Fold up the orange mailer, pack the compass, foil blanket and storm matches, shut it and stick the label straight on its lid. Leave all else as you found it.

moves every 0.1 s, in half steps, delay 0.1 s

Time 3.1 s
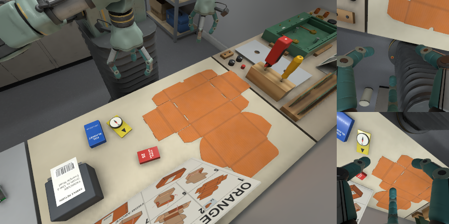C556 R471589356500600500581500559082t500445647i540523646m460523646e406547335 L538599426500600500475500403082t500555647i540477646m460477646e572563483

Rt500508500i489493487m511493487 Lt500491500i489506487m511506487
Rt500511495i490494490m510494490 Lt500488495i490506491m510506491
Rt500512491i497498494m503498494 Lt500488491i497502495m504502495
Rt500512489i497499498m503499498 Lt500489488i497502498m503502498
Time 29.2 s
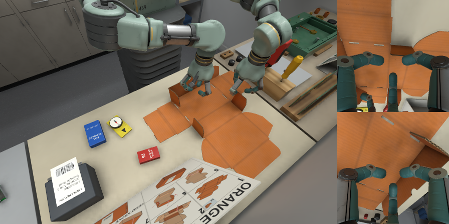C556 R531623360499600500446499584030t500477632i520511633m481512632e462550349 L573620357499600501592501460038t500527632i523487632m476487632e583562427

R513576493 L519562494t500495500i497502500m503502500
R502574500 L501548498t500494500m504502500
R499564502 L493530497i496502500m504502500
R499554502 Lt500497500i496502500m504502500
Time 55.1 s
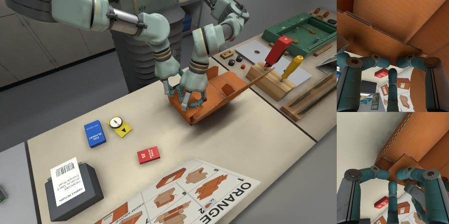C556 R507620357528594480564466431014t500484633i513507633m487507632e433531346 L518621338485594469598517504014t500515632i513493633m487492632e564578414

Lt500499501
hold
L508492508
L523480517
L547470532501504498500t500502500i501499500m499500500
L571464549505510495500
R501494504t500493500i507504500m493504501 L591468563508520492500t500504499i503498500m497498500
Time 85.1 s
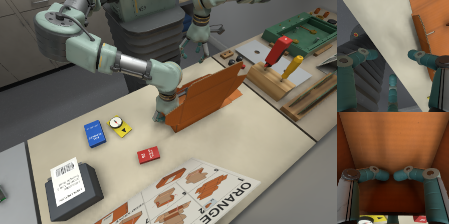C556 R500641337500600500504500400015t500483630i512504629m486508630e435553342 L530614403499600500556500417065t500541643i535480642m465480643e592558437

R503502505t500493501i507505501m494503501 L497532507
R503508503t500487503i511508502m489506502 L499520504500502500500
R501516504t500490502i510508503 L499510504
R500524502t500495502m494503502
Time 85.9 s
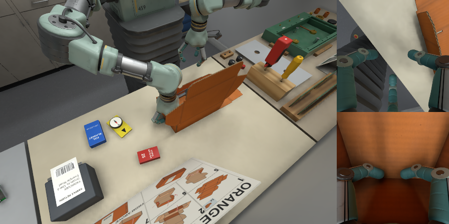C556 R500643338501600500504500400032t500474628i520511628m479512631e436555342 L530619405500600500554500416065t500541643i535480642m465480643e592563437

Rt500503502i496498500m506497498
Rt500500504i497498503m502499501
Rt500497505i500500504m501500502
Rt500496505i501501504m499501502
Rt500496505i502502505m499501502 L500498498
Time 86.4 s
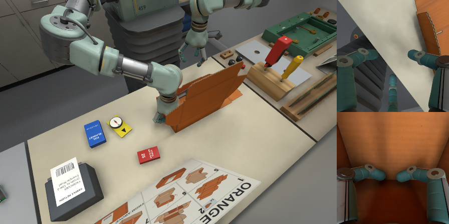C556 R501643338501600500504500400023t500476627i514507627m483509629e436555342 L530620404500600500554500416065t500541643i535480642m465480643e592563437

Rt500496505i503503505m498502502 L501498496
hold
Rt500495505i504504505
Rm497502502
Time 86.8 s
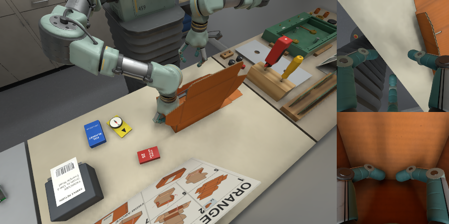C556 R501643338501600500505500400024t500476627i514507627m482509629e436555342 L530620404500600500554500416065t500541643i535480642m465480643e592563437

Rm497503503
Rt500495506
hold
L503510497500502500500
L512528491500506500500
L518550490
L519566494
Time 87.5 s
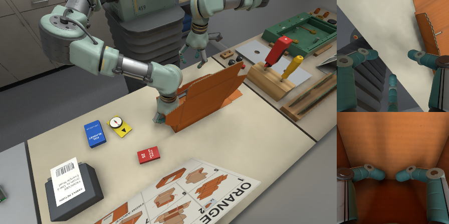C556 R501643338501600500504500400024t500476627i514507627m482509629e436555342 L532623403500600500552500415065t500541643i535480642m465480643e592565438

L523570495500502500500
L530560495
L538540489
L546522479
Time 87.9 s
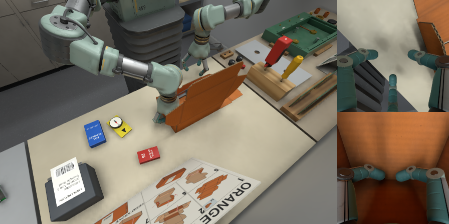C556 R501643338501600500505500400024t500476627i514507627m482509629e436555342 L535633402500600500551500414065t500541643i535480642m465480643e594570440

L548508468
L545502457
L537498446
L527498440
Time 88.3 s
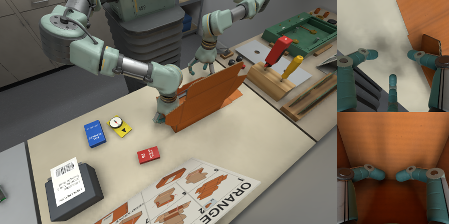C556 R501643338501600500504500400024t500476627i514507627m482509630e436555342 L544635396500600500551500414065t500540642i535480642m465480643e595570443

L512498436
L496500431
L480500431m500500499
L465500436
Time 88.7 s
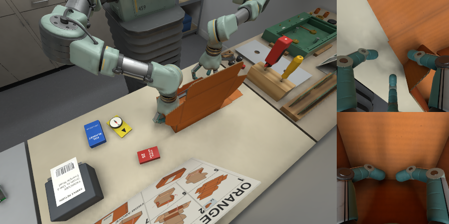C556 R501643338501600500504500400024t500476627i514507627m482509630e436555342 L545635387500600500551500414065t500540642i535480642m465480643e593569439

L452500445t500497497i499501500m501501499
L446504455t500493497i493504498m507504499
L449506467t500487495i485509495m515509496
L458508477t500481493i476514489m524514490
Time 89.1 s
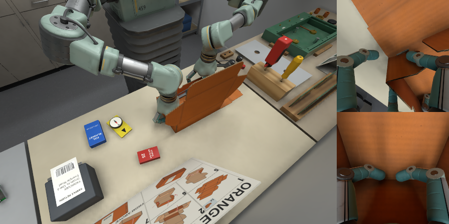C556 R501643338501600500504500400024t500476627i514507627m482509630e436555342 L537635378500600500551500414057t500536640i532482642m468481642e586569430

L468508487t500479490i474515485m526516485
L477508489t500486493i480511489m518513489
L482508492t500493495i490507487m508507487
L485504495t500498495i503500497m496499497
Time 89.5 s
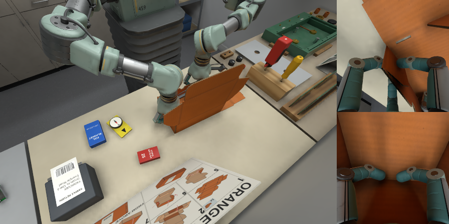C556 R501643338501600500504500400024t500476627i513508627m481509630e437555342 L532637376500600500551500414006t500516632i507495629m494495630e581571426

L485502495t500498498i502500500m497499500
L485498497t500499501i500500504m500500504
L485498499t500496496i494503503m507504503
L486500501t500497495i495502501m505503501
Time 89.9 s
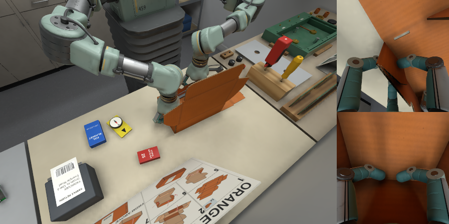C556 R501643338501600500504500400024t500476627i514508627m481509630e436555342 L530637375500600500551500414008t500517631i508495630m493494630e580571424

L488500501t500495494i494503500m506503500
L488500501t500496496i497502499m503502499
L488498501t500492495i494503499m505503499
L488498501t500491494i494504498
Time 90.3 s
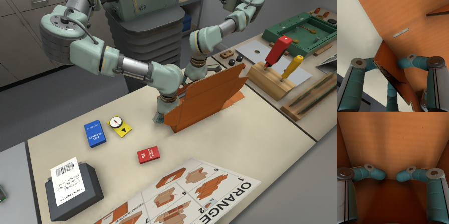C556 R501643338501600500504500400024t500476627i514508627m482509630e436555342 L529637375500600500552500414006t500517629i507495632m495495633e579572423

L488498503t500487493i492505497m507505498
L490500502t500486492
L492500502t500486491
Lt500485489i493507495m506506495
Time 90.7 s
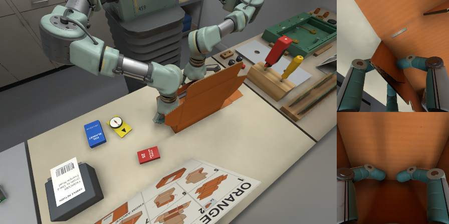C556 R501643338501600500504500400024t500476627i514508627m482510630e436555342 L528637375500600500552500414006t500515630i506493634m495493635e578572423

L492492502t500489490i498504495m501504495
L492472502t500490494i502503495m498502495
L496442499t500491494m498503495
L498410500i501504495
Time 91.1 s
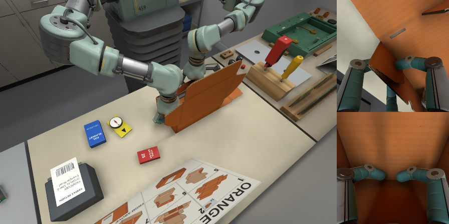C556 R501643338501600500504500400025t500476627i514508627m481511631e436555342 L527634375500600500551500414008t500513630i508491632m493491633e578570423

Rt500496506i503502506m500500502 L503402503500504500500t500491489i497507496m503507496
Ri510506506m496502501 L510416508498508500500t500491494i500506496m501505496
L529438518497520505500t500492491i496509496m505508496e531466528
L555456532494536510500t500493498i500507496m502506496e558482556
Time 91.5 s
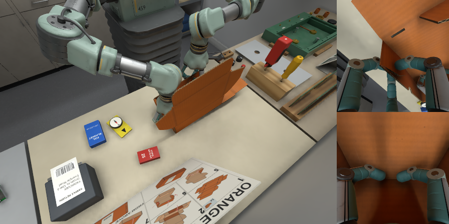C556 R501642338502600501504501400027t500477626i514509627m478512633e436555342 L528621376499600499548499412007t500512629i508492631m492492632e580561424

L580470543491552512500t500495500i500507496m502506496e579492584
L598480551487562515500t500496501i500507496
L604494550487566515500t500509503i508496502m493496501
L608504539487564513500t500518505i513491503m486491502
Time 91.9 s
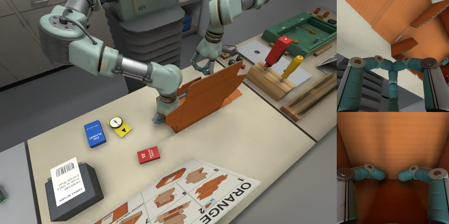C556 R501643338501600500504500400030t500476628i517510628m478512630e436555342 L540617382492600495523497403001t500508628i508497629m493496629e590559434

L612514521486558511500t500518504i513491504m486491503
L614522504486552509500t500512501
L614528494486546509500t500504500i504497501
L610534487487542507500t500499500
